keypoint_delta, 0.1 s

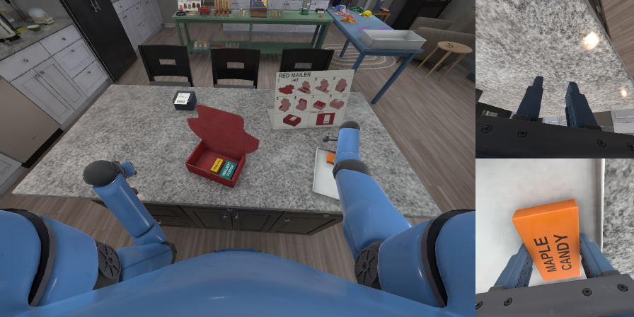R 566 730 498, 25 96 -12, 43 0 90, 64. L -458 581 325, -32 84 45, -82 0 -57, 34. Base. Head 0 55. Camera 1758, 0 82 57, 100 0 0

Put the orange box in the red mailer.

R500482500502501505498501496 L500500500 B500500500
